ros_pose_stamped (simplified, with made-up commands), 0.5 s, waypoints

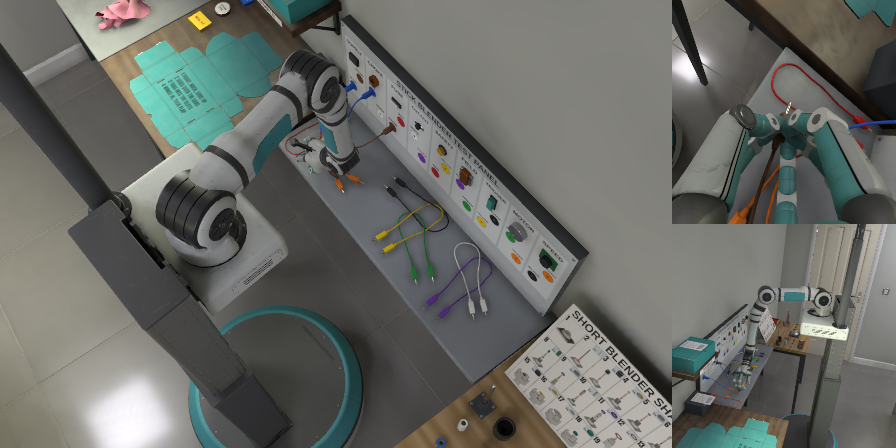R 496 280 58, 5 69 -72, 93 -29 -21, 7, tips 0 -11 142, 7 -3 141, 5 7 141, -4 14 143, -11 -9 144. Base. Camera -69 -649 1692, 25 38 -89, 75 -66 -7
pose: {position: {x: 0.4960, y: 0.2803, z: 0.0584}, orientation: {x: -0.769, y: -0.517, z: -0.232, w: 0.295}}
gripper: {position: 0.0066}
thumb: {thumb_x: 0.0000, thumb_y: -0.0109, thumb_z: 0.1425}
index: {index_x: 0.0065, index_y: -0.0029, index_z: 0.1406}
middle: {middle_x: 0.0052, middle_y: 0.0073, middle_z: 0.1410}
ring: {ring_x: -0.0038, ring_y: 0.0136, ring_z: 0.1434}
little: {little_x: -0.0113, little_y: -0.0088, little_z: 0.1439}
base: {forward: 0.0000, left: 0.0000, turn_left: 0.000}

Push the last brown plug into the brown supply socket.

pose: {position: {x: 0.4976, y: 0.2903, z: 0.1682}, orientation: {x: -0.807, y: -0.421, z: -0.290, w: 0.294}}
gripper: {position: 0.0000}
thumb: {thumb_x: 0.0000, thumb_y: 0.0004, thumb_z: 0.1355}
index: {index_x: -0.0078, index_y: 0.0026, index_z: 0.1302}
middle: {middle_x: -0.0044, middle_y: -0.0056, middle_z: 0.1300}
ring: {ring_x: 0.0050, ring_y: -0.0072, ring_z: 0.1292}
little: {little_x: 0.0081, little_y: 0.0037, little_z: 0.1294}
base: {forward: -0.0001, left: 0.0000, turn_left: 0.000}
